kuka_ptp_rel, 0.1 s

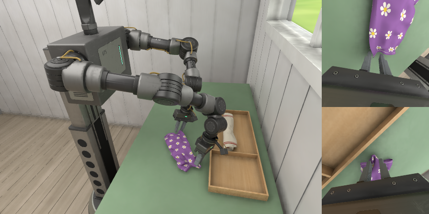R joints 82 -7 -138 44 -67 36 -11, 553 -153 36, -30 -16 -94, -38 -88 27, 22. L joints 82 10 -119 90 -54 11 106, 421 66 34, -30 -15 -94, -84 -42 33, 22. Torso joints 812. Base. Camera 599 -807 746, -26 81 -53, 96 26 -7

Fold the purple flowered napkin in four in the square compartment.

R: PTP_REL {A1 1.38, A2 3.28, A3 4.51, A4 5.25, A5 -0.44, A6 -4.65, A7 4.89}
L: PTP_REL {A1 1.62, A2 0.02, A3 -0.12, A4 2.89, A5 -0.53, A6 -1.83, A7 -0.93}
